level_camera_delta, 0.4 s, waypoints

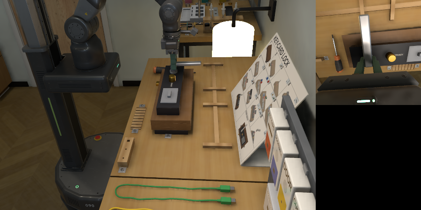R 21 591 1154, 1 100 0, -12 0 -99, 22. Camera 721, -4 56 83, 100 8 0

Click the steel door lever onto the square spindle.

R499511500500500500490
